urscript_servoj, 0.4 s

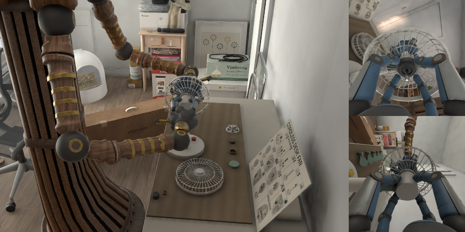R joints 78 39 -113 97 131 -57 -55, 524 -8 1057, 0 100 0, 71 0 71, 50, tips 0 -33 178, 35 1 178, 0 36 178, -35 0 178. L joints 87 32 -106 95 123 -71 110, 526 72 1058, -1 -100 0, 42 0 91, 60, tips 0 40 178, 39 0 179, 0 -40 179, -40 0 179. Torso joints 534. Base. Camera 623 -1470 1886, -9 85 -52, 99 10 0
servoj([1.3668, 0.6758, -1.9647, 1.6911, 2.2889, -0.9870, -0.9605]) # right
rq_move(190) # right
set_thumb([0.000, -0.033, 0.178]) # right
set_index([0.035, 0.001, 0.178]) # right
set_middle([0.000, 0.036, 0.178]) # right
set_ring([-0.035, 0.000, 0.178]) # right
servoj([1.5127, 0.5664, -1.8481, 1.6527, 2.1400, -1.2441, 1.9251]) # left
rq_move(177) # left
set_thumb([0.000, 0.040, 0.178]) # left
set_index([0.039, 0.000, 0.179]) # left
set_middle([0.000, -0.040, 0.179]) # left
set_ring([-0.040, 0.000, 0.179]) # left
set_torso([0.534])
set_base([0.000, 0.000, 0.0000])

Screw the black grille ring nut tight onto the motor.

servoj([1.3675, 0.6765, -1.9639, 1.6925, 2.2887, -0.9863, -0.9613]) # right
rq_move(209) # right
set_thumb([0.000, -0.003, 0.161]) # right
set_index([-0.007, -0.001, 0.153]) # right
set_middle([0.002, -0.002, 0.155]) # right
set_ring([0.005, 0.001, 0.154]) # right
servoj([1.4365, 0.7006, -1.9257, 1.6511, 2.3055, -1.1288, 2.6946]) # left
set_thumb([0.000, 0.039, 0.178]) # left
set_index([0.040, 0.000, 0.179]) # left
set_ring([-0.040, 0.000, 0.178]) # left
set_base([0.000, 0.000, -0.0003])
